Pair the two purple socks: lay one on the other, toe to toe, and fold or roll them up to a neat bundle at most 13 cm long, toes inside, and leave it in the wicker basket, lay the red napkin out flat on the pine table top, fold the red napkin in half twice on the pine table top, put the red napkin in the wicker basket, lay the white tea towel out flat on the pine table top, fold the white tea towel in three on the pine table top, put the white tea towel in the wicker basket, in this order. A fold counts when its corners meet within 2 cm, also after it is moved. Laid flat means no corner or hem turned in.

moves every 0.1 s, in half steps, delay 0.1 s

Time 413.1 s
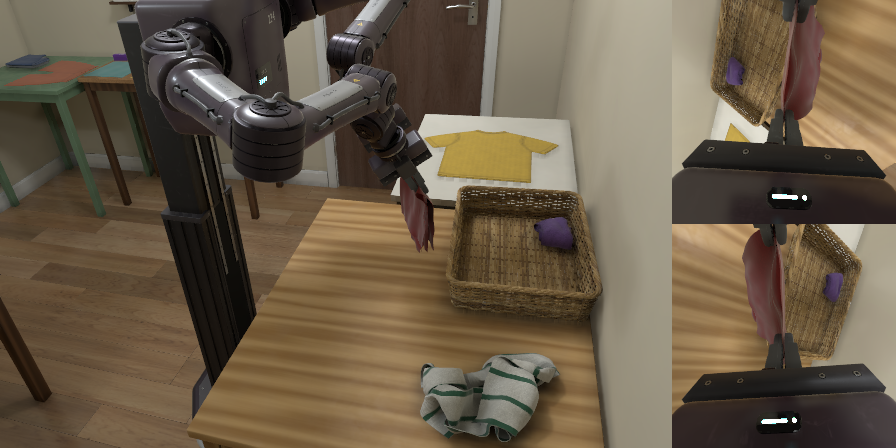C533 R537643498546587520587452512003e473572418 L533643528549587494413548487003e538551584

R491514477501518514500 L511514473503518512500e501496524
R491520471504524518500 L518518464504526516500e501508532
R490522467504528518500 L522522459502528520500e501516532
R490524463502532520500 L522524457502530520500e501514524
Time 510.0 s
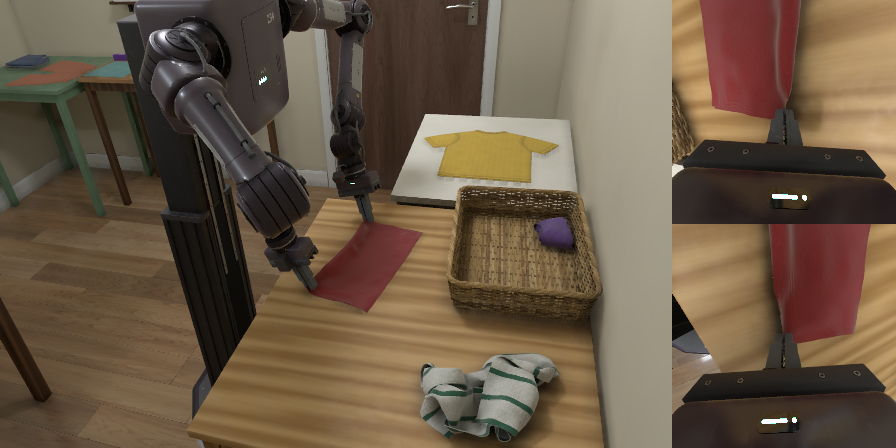C533 R473702498536593496582466454002e470601427 L510702564523593471418534545002e507586642

R498498500500500500520 L500500500500500500520
hold
R498500498 L498498498
hold
hold
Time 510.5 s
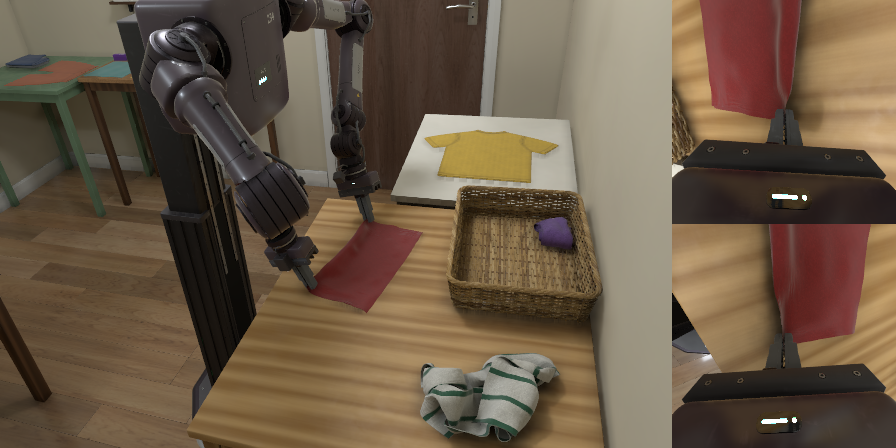C533 R473702498536593496582466454002e470601427 L510702564523593471418534545002e507586642

hold
hold
hold
R494498503 L494498503
R485496506 L487496507
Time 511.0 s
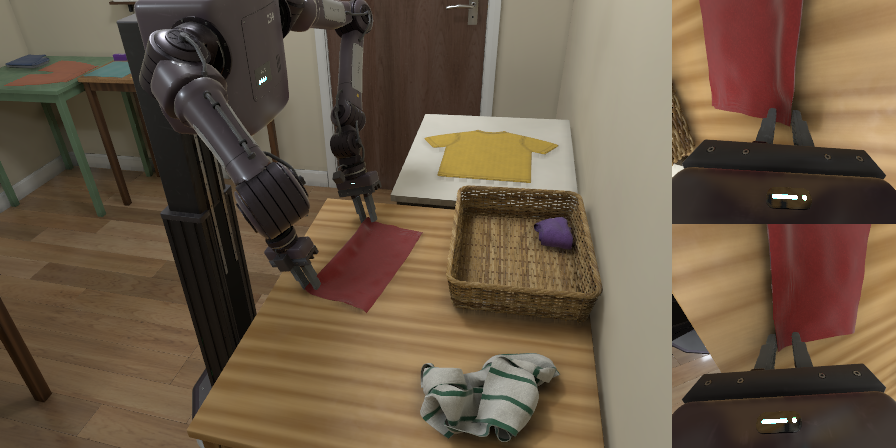C533 R473702498536593496582466454022e470601427 L510702564523593471418534545022e507586642

R475494511 L477494510
R471488515 L471488515
R477482510502500502507 L477482512500500502507e478490518
R490476501503500506500 L490474505503500506500
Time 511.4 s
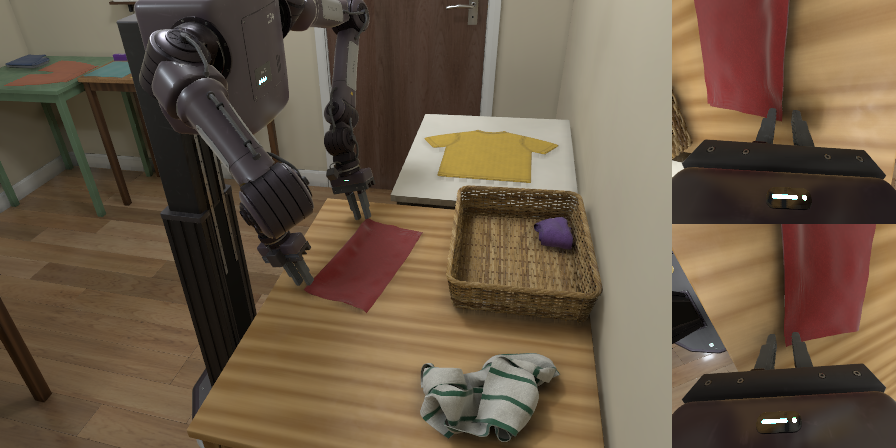C533 R468700501536593496582466454022e471602429 L506700567522593471418534545022e505585644

R511470491505500510522 L513470493505500510522
R532470479510500515500e405492438 L538468480507500513500
R549470465512500517540e410490451 L551468472510500519540
R556468456510500521500e446488469 L561468471512500523500
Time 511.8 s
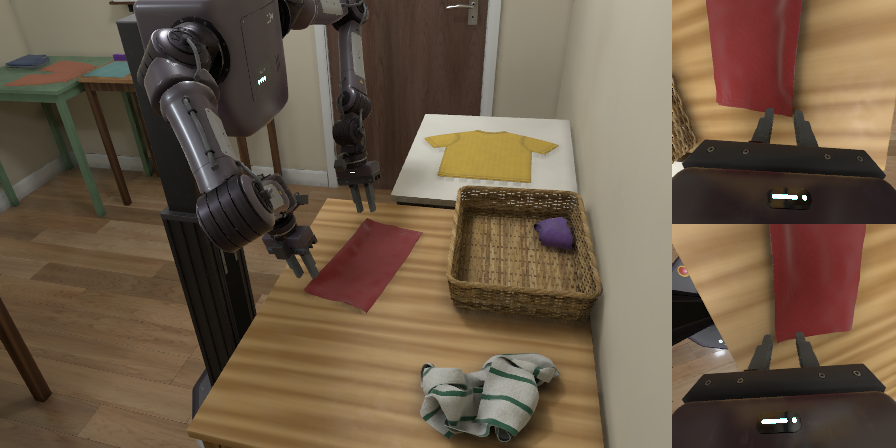C533 R473694498528596501585476453041e457601420 L510693564514596475415525547036e505582646

R558466456510500523529e488478483 L567466473514500523533
R558468458510500521500e511468487 L566466473514500521500
R551472466510500517506 L554472476512500519510
R534478476507500513500 L536478482507500513500
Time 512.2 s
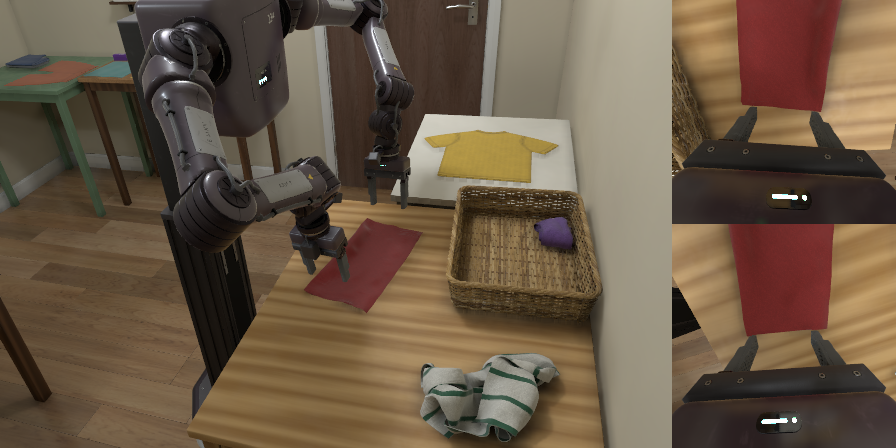C533 R486687489512599510587494451081e451596414 L525687558498599485413506548082e517582635

R517486486503500508500 L519486490505500508500
L506494497
R500498502500500500500
hold
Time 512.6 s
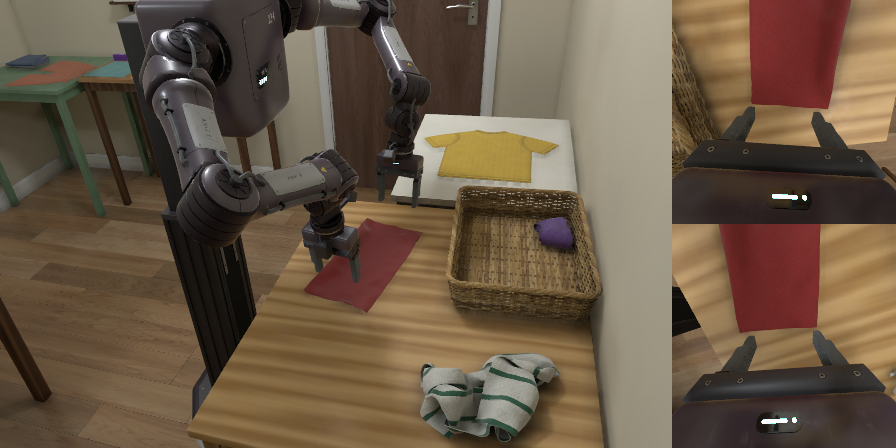C533 R489684486507599512587500451082e453593414 L529684556493599488412500548082e522581630

hold
hold
hold
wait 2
R507500505500490500500 L484500500500490500500
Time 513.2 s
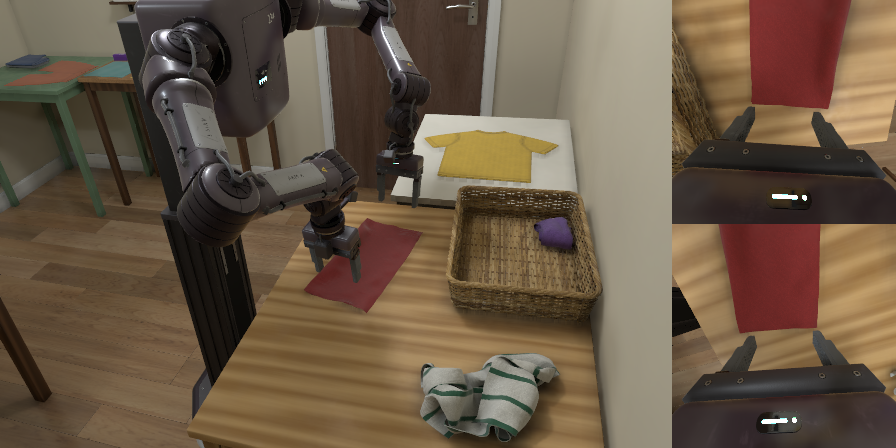C533 R490684486507599512587500451082e453593414 L529684556493599488412500548082e522581630

R517500508500478500500 L472500497500478500500
R523498512500470500500 L463498494500468500500
R526498515500464500500 L457498493500464500500
R526498515500462500500 L455500493500464500500
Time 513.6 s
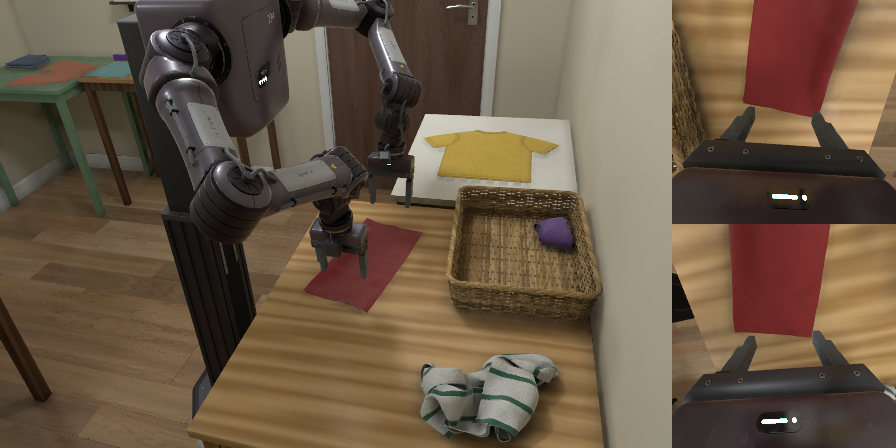C533 R494684488504599513595500468082e457594415 L523684555495599487405500531082e520583631

R526500515500462498500 L455500493500462500500
R528500515500464498500 L455498493500462500500
R526498513500464500500 L455498493500462500500
R528498513500462500500 L455500493500462500500e501510494
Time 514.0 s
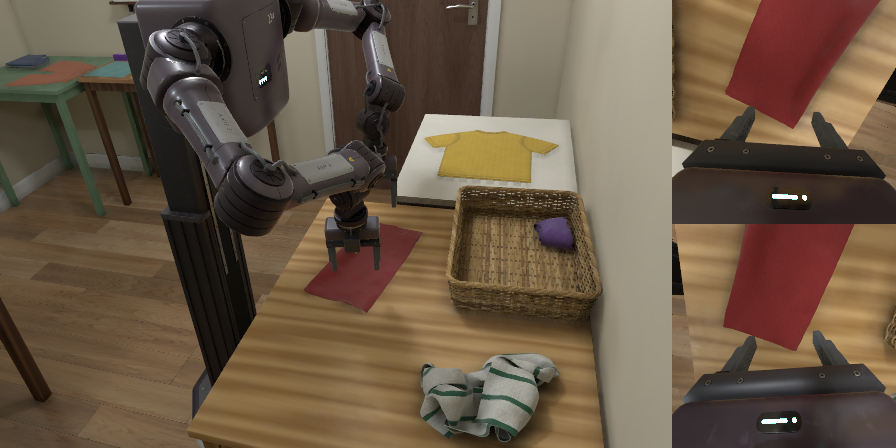C533 R500685492501599514600500496082e465594419 L513684554499599486400500503082e518585632

R528498515500462500500 L455500493500464500500
R526500515500462500500 L455498493500464500500
R526500515500464498500 L457498493500462500500
R524500518500464498500e539488528 L459500488500462500500
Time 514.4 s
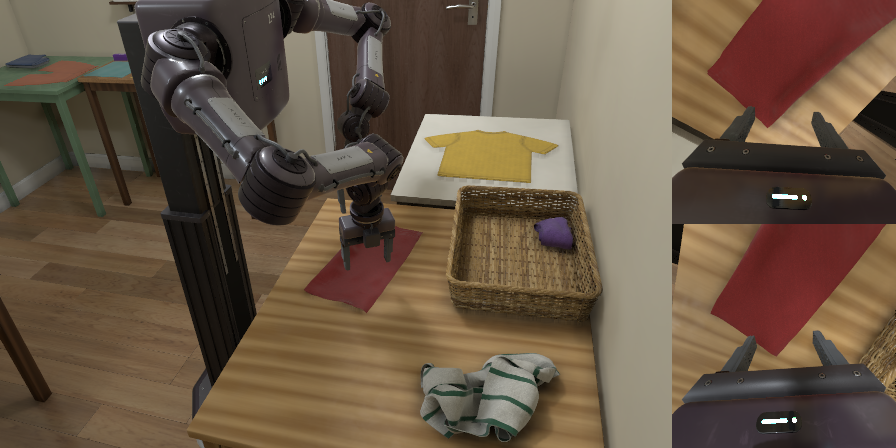C533 R507685495497599513597500526082e472593424 L504684552503599487403500474082e518588631

R522500520500464500500e540490532 L464502484500464500500
R519504528500464500500 L471504475500464500500
R516508535500464500500 L478508466500464500500
R512508539498462500500 L482510462500464500500
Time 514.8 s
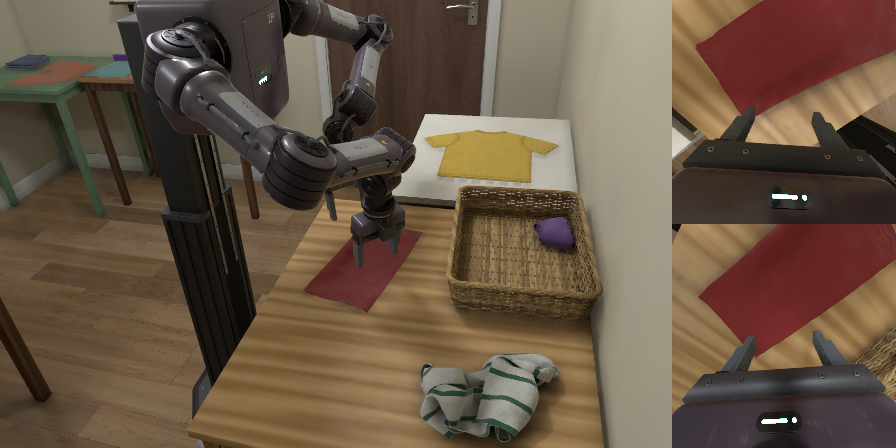C533 R512685501493599512586500552082e480592431 L497685548507599488415500448082e519595626

R510508541500462498500 L484508460502462500500
R510508541500464498500 L485508457502462500500e513540432
R510508539500464500500 L485510457500462500500
R510508539500464500500 L486508459500464500500
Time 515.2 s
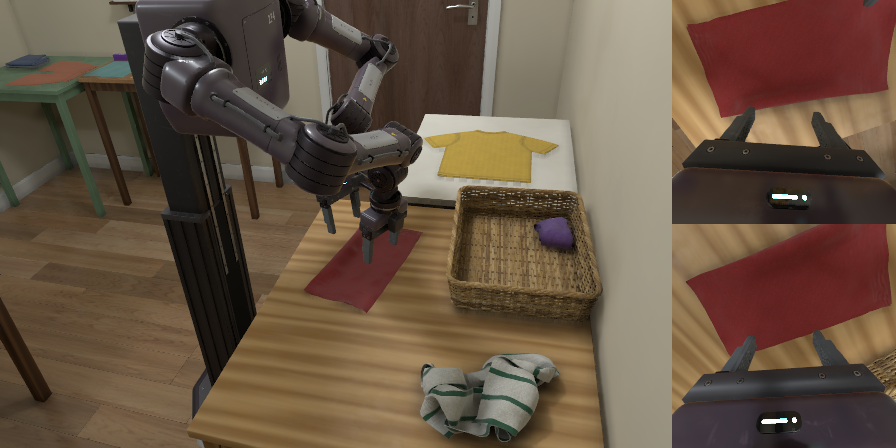C533 R514688510490599509567500574082e488592442 L494688539510599491433500426082e521604612

R510508537500468498500 L484508463500466500500
R507506527500476498500 L489506473500474500500
R504502518500486500500 L492504483500484500500
R501500508500494500500
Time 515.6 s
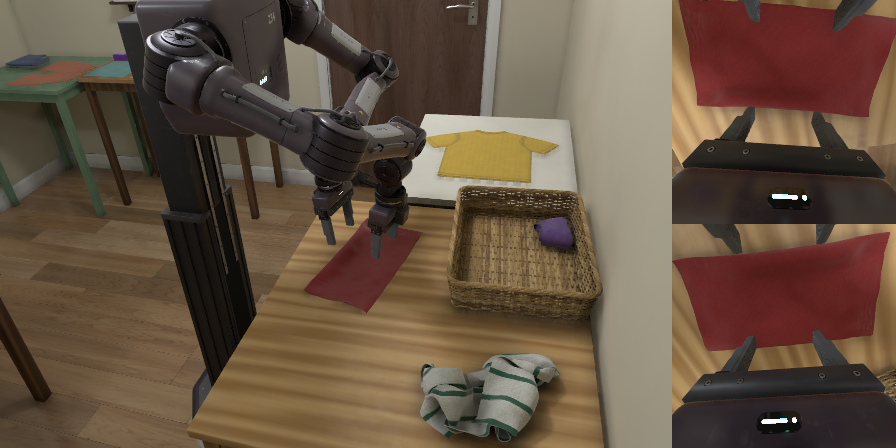C533 R517689517489599507550500587082e493592451 L491689532512599493451500413082e520611601

L498498498500498500500
hold
hold
R500504498 L502520498
R504508498 L506540497500502500500
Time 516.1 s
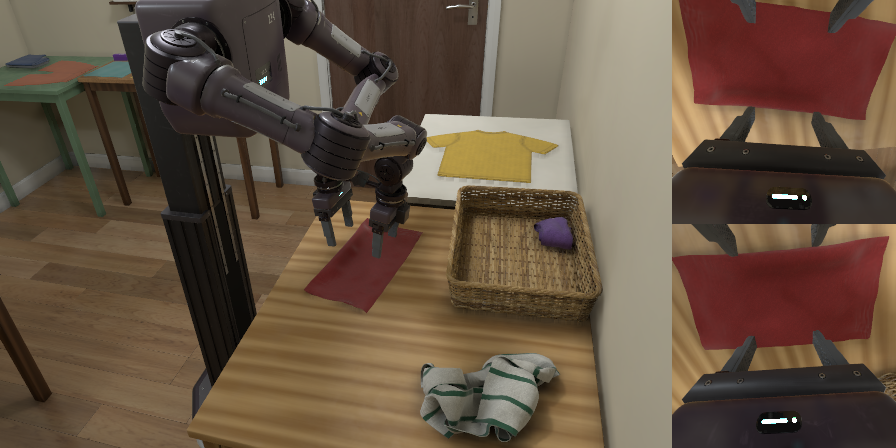C533 R517689517489599506548500587082e494592453 L491689531512599494452500412082e519612599

R506510499 L508550497
R508508499500502500500 L508550497e499498506
R504504498 L504542500e502498502
R500502498 L502530500
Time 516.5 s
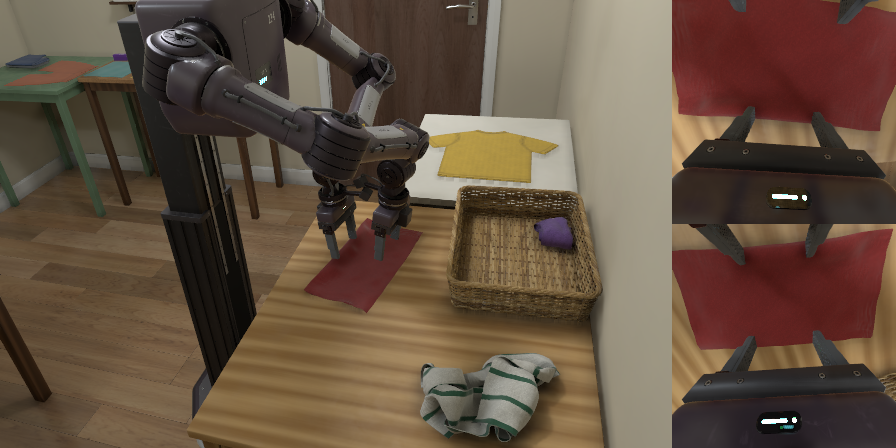C533 R519692517489599506549500587082e494593454 L493700531511599494452500412082e518613601

R498500498 L498518498
L498510498
L498506500500500500490
L498506500500500500490
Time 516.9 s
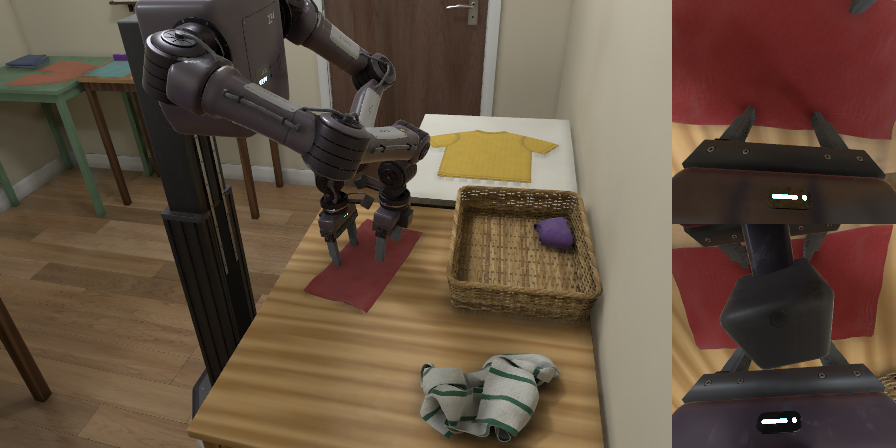C533 R519692517489599506549500587082e494593454 L494704530512599494452500413082e518613601

L498506500500500500490
hold
hold
L496506500500500500490
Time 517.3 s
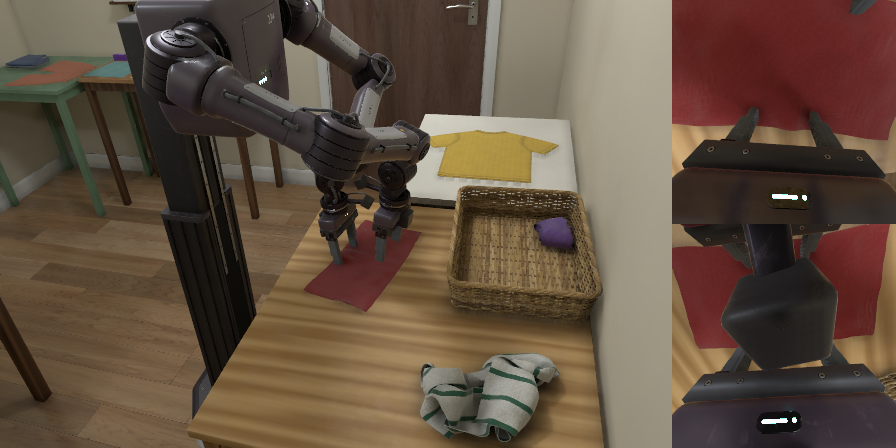C533 R519692517489599506549500587082e494593454 L494704530512599494452500413073e518613601

L496506500500500500490
L498506500500500500490
L498506500500500500490
L498506500500500500490
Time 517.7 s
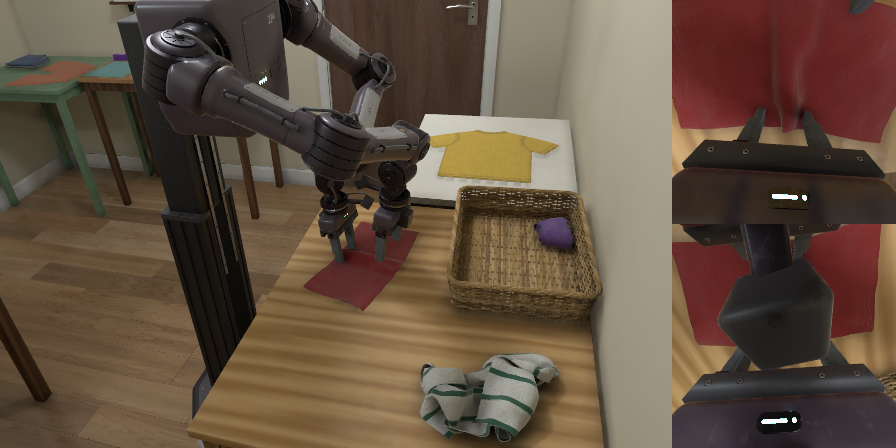C533 R519692517489599506549500587082e494593454 L494704530512599494451500413053e518613601

L498506500500500500490
L498506500500500500490
L498506500500500500490
L496506500500500500490
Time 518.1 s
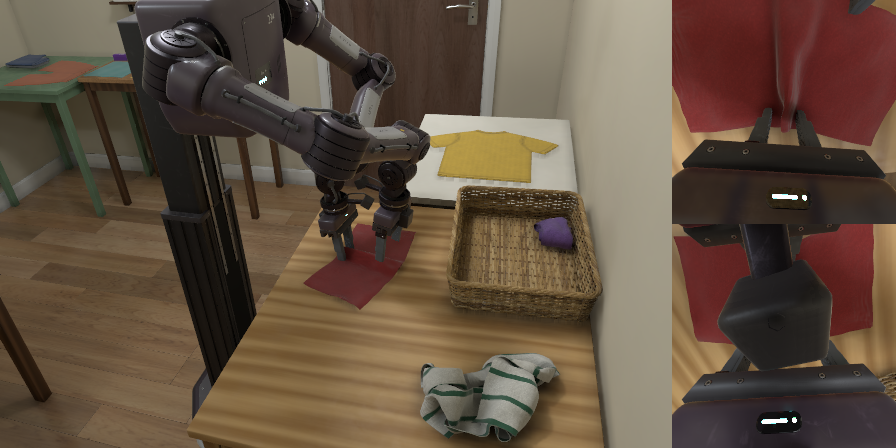C533 R519692517489599506549500587082e494593454 L494704530512599494451500413034e518613601

L496506500500500500490
L496506500500500500490
L496506502500500500490
L498506502500498500492
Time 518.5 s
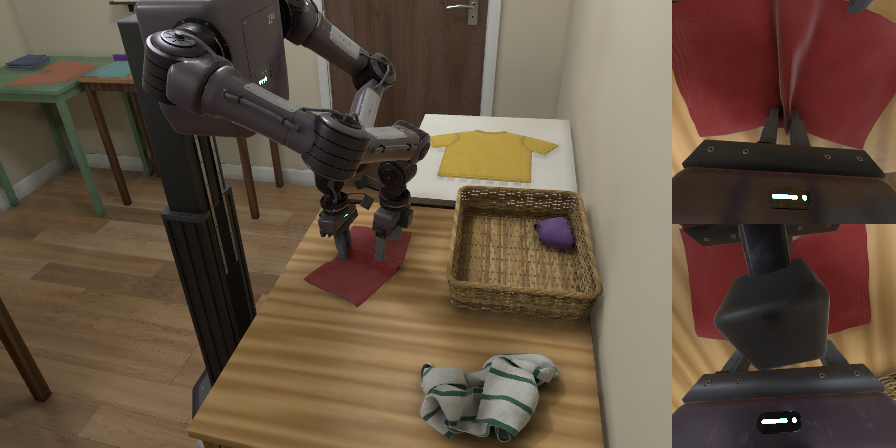C533 R519692517489599506549500587082e494593454 L494704530512599493451500413015e518613601

L498506502500498500493
L498506502500500500495
hold
hold
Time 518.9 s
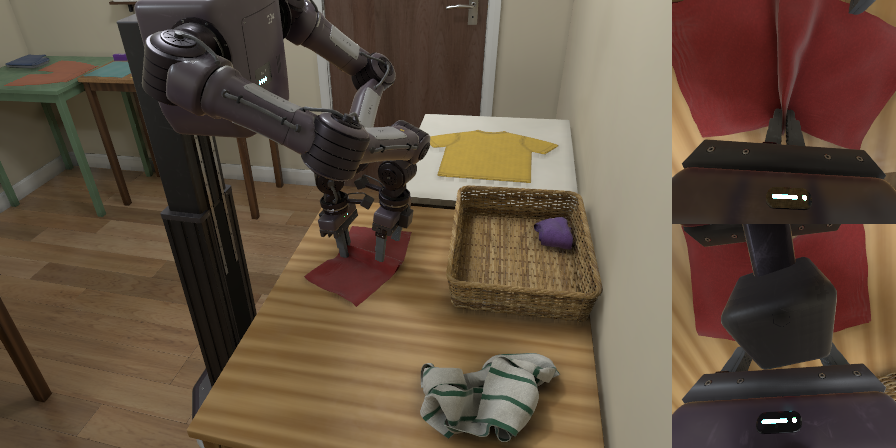C533 R519692517489599506549500587082e494593454 L494704530512599493451500413006e518613602

hold
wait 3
L498506502
L498500502
L498492502
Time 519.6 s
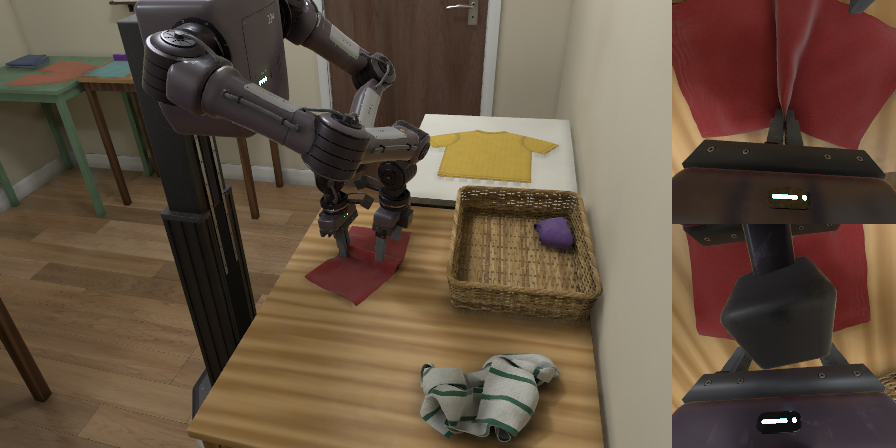C533 R519692517489599506549500587082e494593454 L494704530512599493451499413003e518613602

L498486500
L498482500
L496486500
L498490498
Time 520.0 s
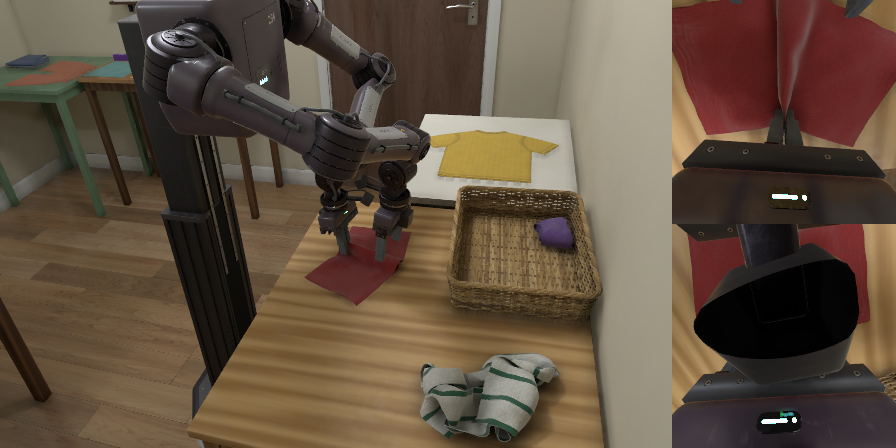C533 R519692517489599506549500587082e494593454 L494702531511599493451500413003e518613602

hold
hold
hold
hold
R498510500500500500497
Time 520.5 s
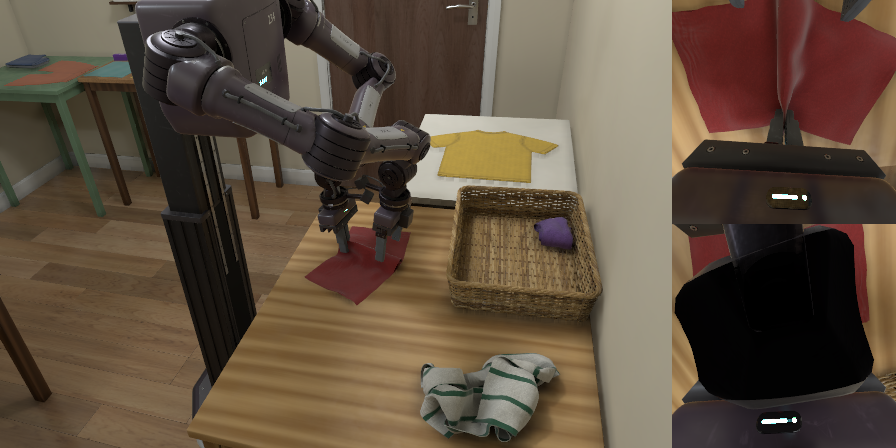C533 R519692517489599506549500587082e494593454 L494700530512599493451500413003e518613602

R496524502
R496532504
R496534504500500498493
R496532502
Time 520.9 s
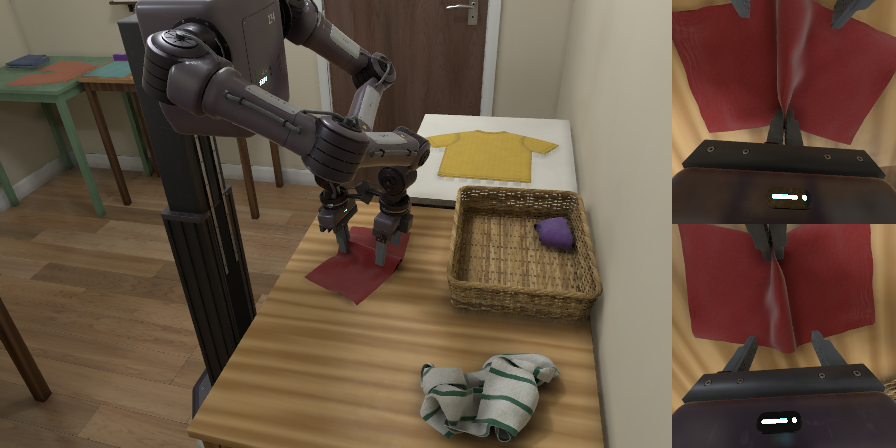C533 R519697517488599506549500587079e493595456 L494700530512599493451500413003e518613602

R496528502
R496522500
R498518500
R498512500
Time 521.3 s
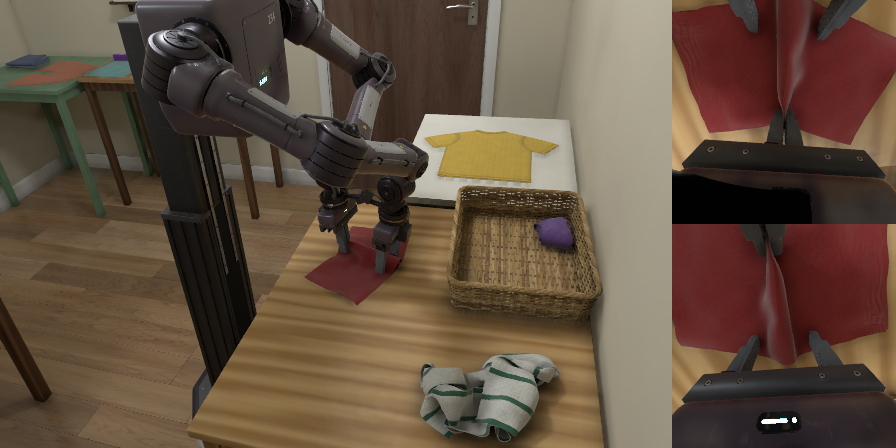C533 R518703518489599506549500587072e493598458 L494700530512599493451500413003e518613602

R498508500
R498510498500500500490
R498510498502500502490
R498510498502500502490
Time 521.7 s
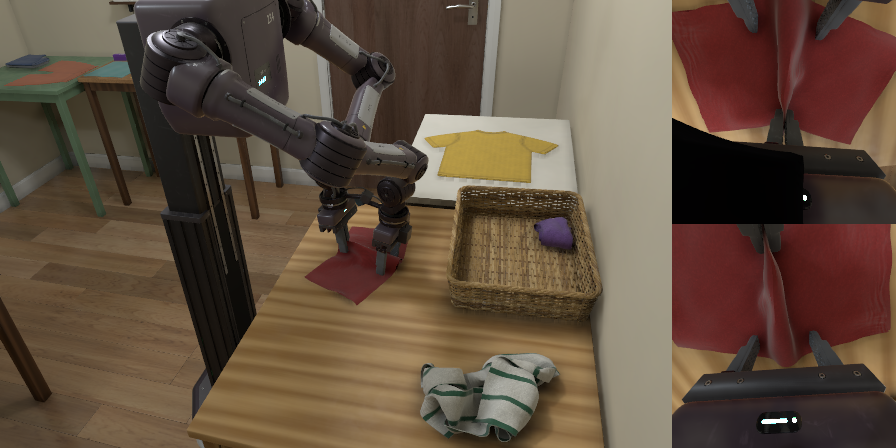C533 R519704518489599506549500587072e493599459 L493700530512599493451500413003e518613602

R498510498500500500500
hold
R496510498500500500490
R496510498500500500490 L498498500
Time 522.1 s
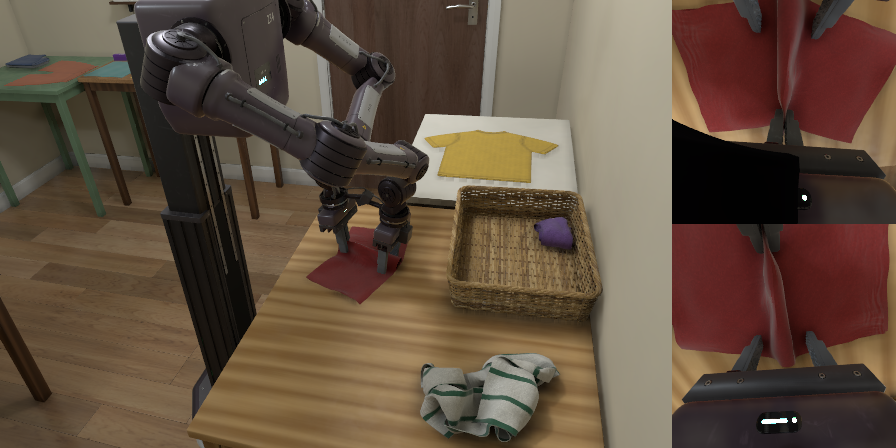C533 R519704518489599506549500587062e493599459 L494700530512599493451500413003e518613602

R496510498500500500490
R494510497502500500490
R494510497502500502490
R494510497500500502490
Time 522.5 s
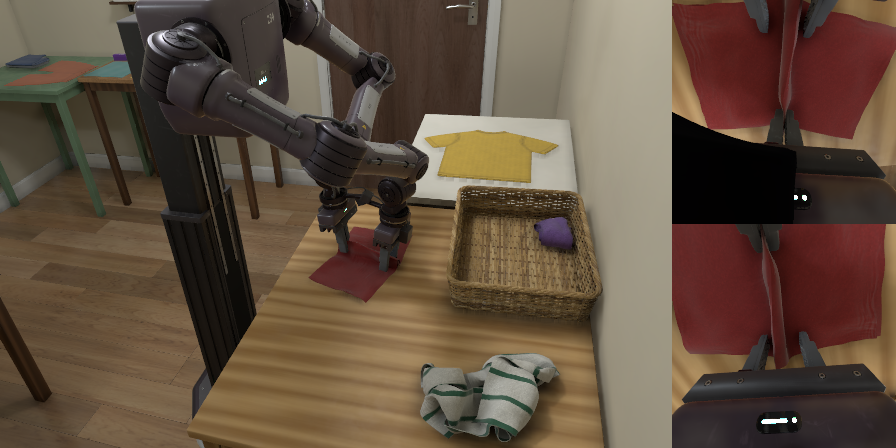C533 R519704518489599507549500587043e493599459 L493700530512599493451500413003e518613602

R496510500500500500490
R496510500500500500490
R496510498500500500490
R496510498500500500490
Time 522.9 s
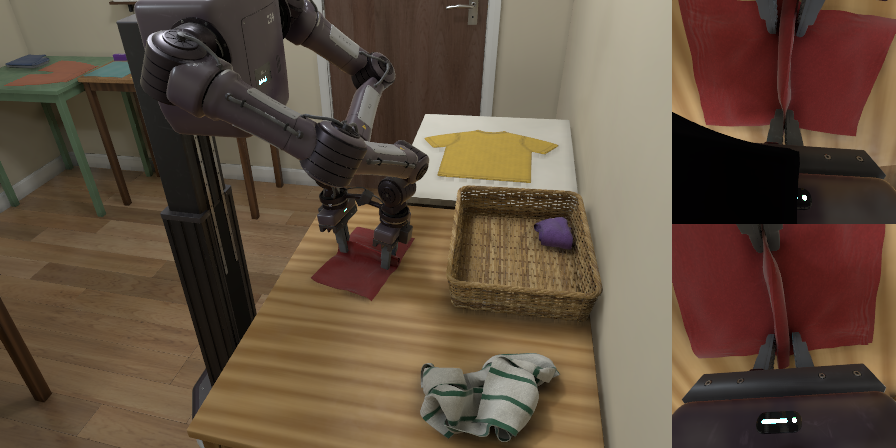C533 R519704518489599506549500587024e493599459 L493700530512599493451500413003e518613602

R494510499500500502492
R496510498502500502493
R496510498502500500495
R496510498500500500500
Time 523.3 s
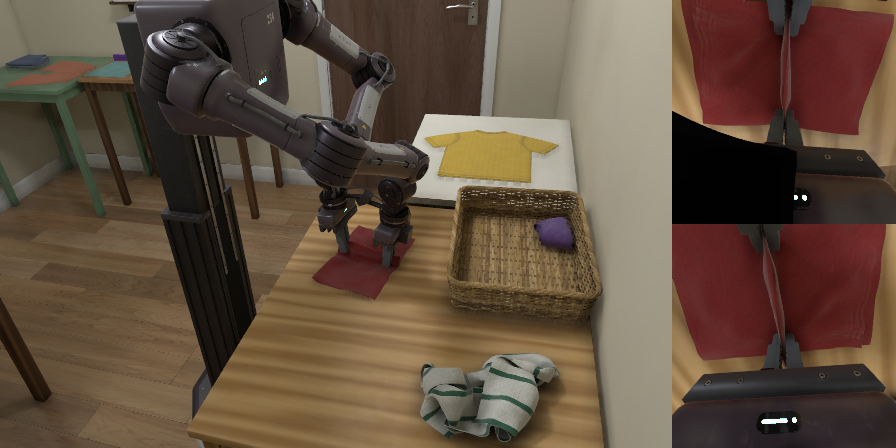C533 R519704518489599506549500587006e493599459 L494700530512599493451500413003e518613602

hold
hold
hold
R496506498
R496498498
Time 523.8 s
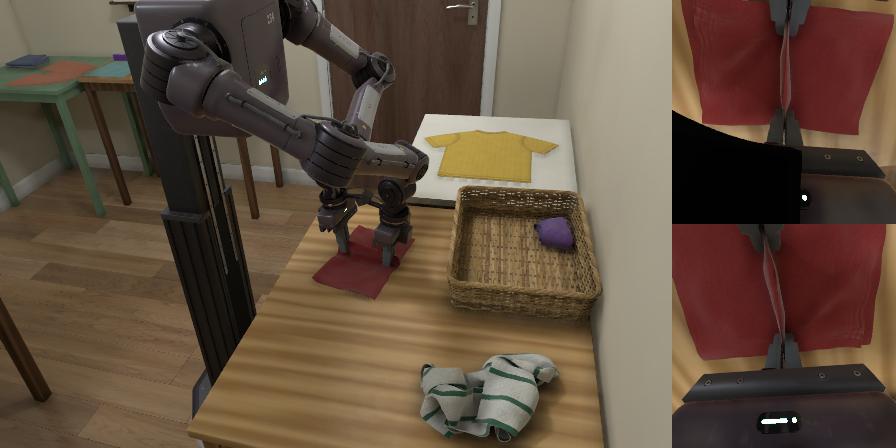C533 R519704518489599506549500587003e493599459 L493700530512599493451500413003e518613602

R496494498
R496490500
R496490500
hold
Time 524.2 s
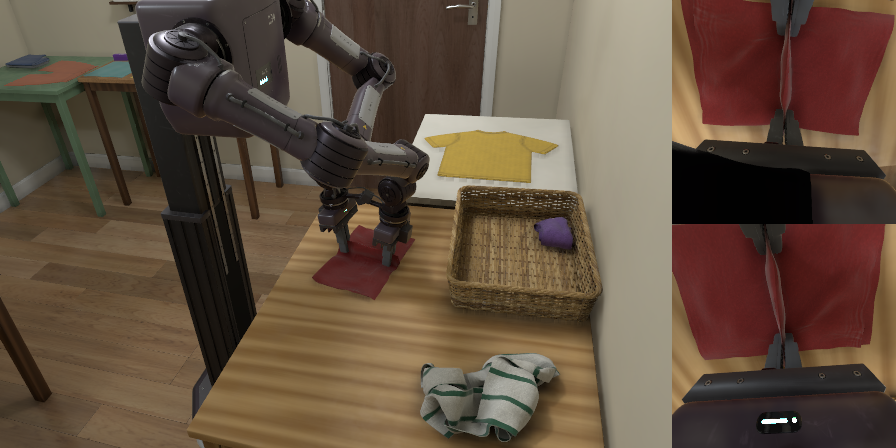C533 R519703518489599506549500587003e493598458 L494700530511599493451500413003e518613602

hold
R500498500
hold
hold
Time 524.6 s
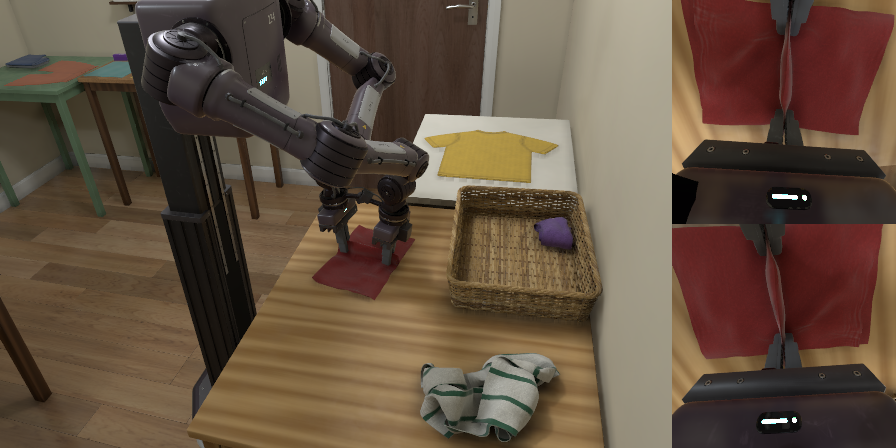C533 R519702518489599506549500587003e493598458 L494700530512599493451500413003e518613602

R504476498 L504478500
R510452497e511470491 L510454499e512488495
R514436497 L514436497e517482488
R516428496 L516428496e528470479
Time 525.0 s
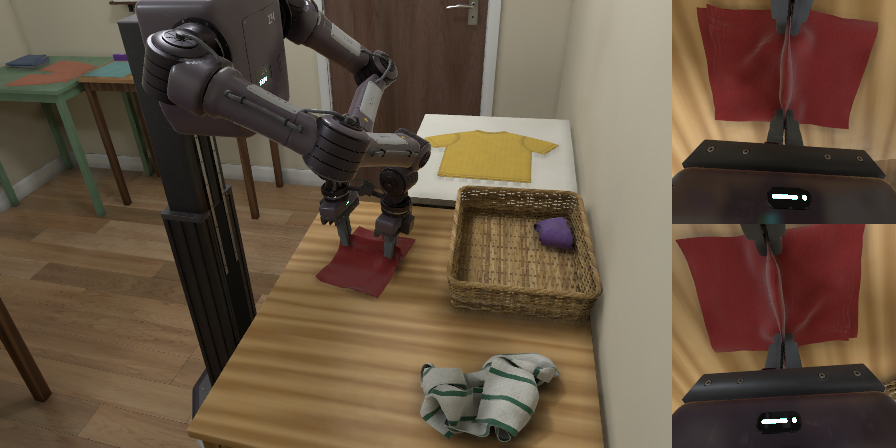C533 R520695518489599506549500587003e494595457 L495694530512599493451500413003e519612602

R516424496 L518426496e543452471
R516426496500502500500e513454491 L516430498502502500500e547438471
R513434493500508500500e513448491 L518440500502508500500e542434481
R511444489500514500500e509450487 L520452502502514500500e534438496
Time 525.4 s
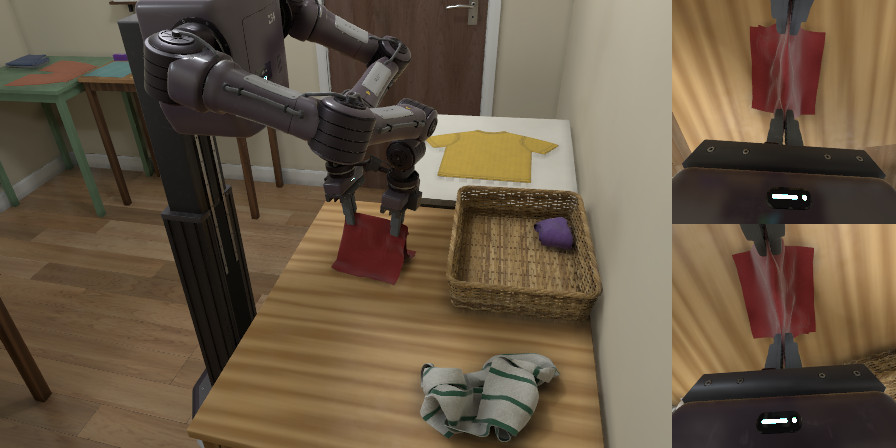C533 R525679517489599507551500586003e496586454 L500678530512599493450500413003e527602597

R510462483500524500500e502464484 L525468503500524500500e523444512
R512476477500532500500e496480478 L530480503500532500500e518446522
R511486475500536502500 L534488502500536500500e516442522
R511490475500536500500 L534490500500536500500e516440518
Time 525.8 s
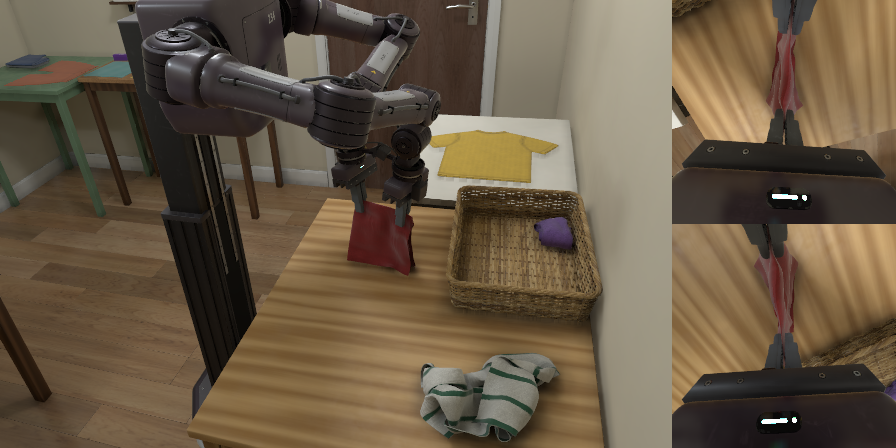C533 R527672513491599508567500574003e497578449 L506672531510599491434500425003e533589598

R510492477500536500500 L536492500500536500500e508454521
R508492477500536500500 L538492500500536500500
R508492479500536500500 L538492500500536500500
R508492479500536500500 L540492498500538500500
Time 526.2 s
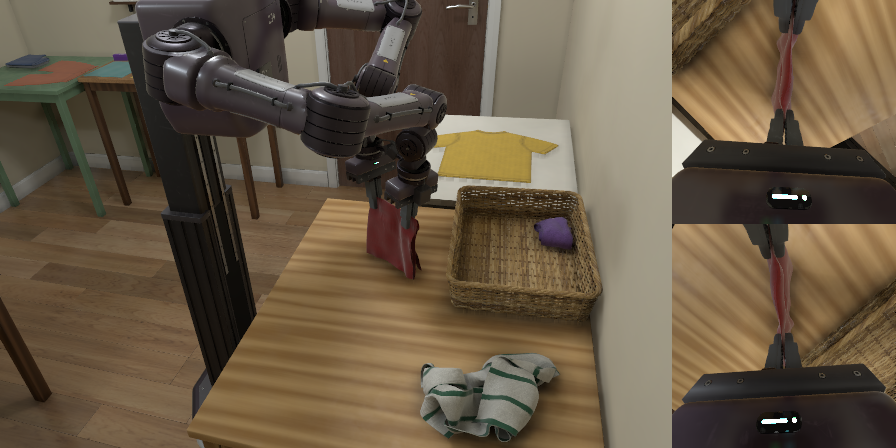C533 R530670507493599511585500553003e494578444 L515670531507599489416500446003e535579603

R508492479500538500500 L540492498500538500500
R506494481500538500500 L540492496500536500500
R504494483500536498500 L542492494500536498500
R506492483500536498500 L541492492500538498500
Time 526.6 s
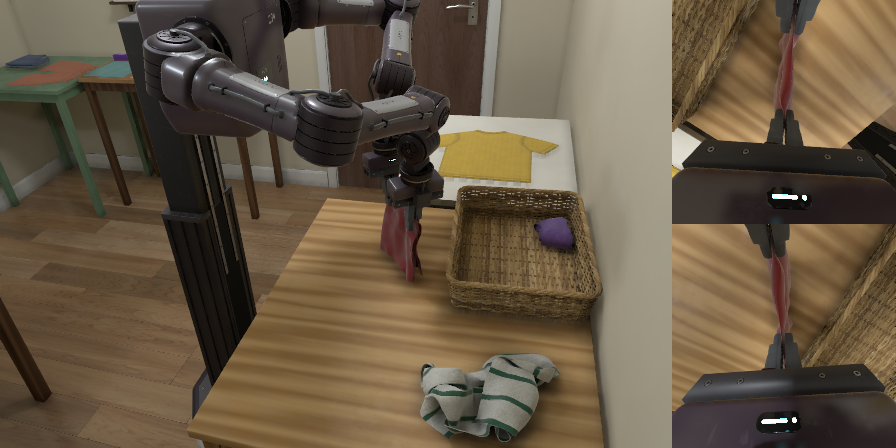C533 R532669503496599512596500527003e492579440 L524669530503599487404500472003e535576607

R504492485500536500500 L541492492500538500500
R505494487500538500500 L541494492500538500500
R505494489500538500500 L541494490500536498500
R505492489500536500500 L541492488500536498500
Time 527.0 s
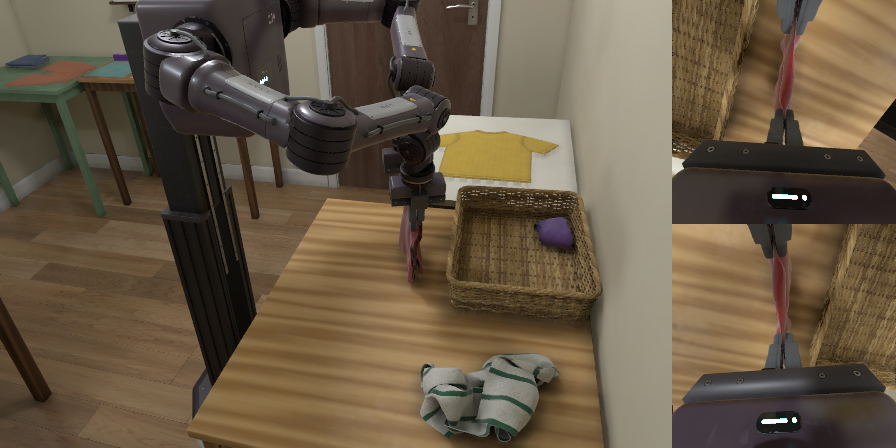C533 R534667500500599513600500499003e489581436 L534667528500599487400500500003e535573607

R505492491500534500500e497496494 L539492488500536500500
R503492494500532500500e499486494 L537492488500532500500
R504492496500524500500e502486498 L525492489500524500500
R502494498500514500500e502490500 L515494494500516498500
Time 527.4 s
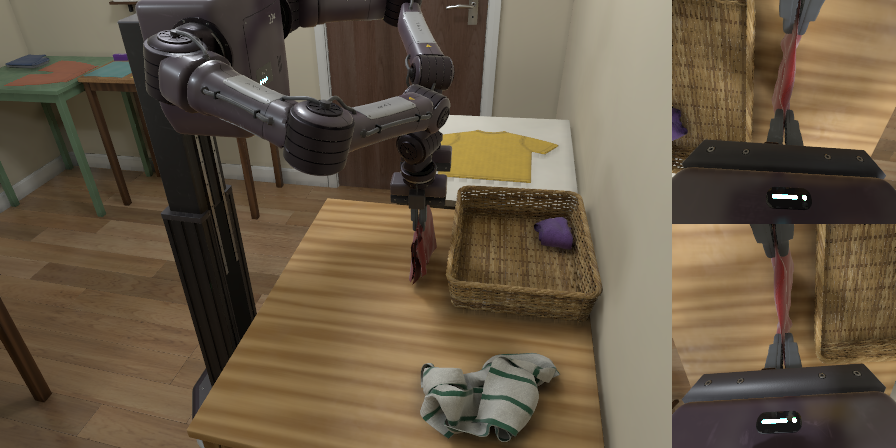C533 R535666498503599512597500474003e488580435 L543666525496599487403500525003e536570603

R498498498500506500500
L500498500500502500500
hold
hold
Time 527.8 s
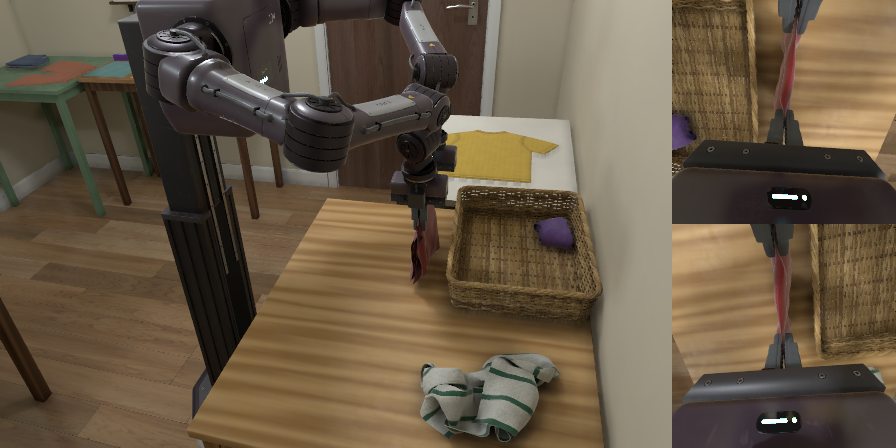C533 R536666498504599512595500470003e488579434 L544665525496599487405500530003e537569602

hold
hold
hold
hold
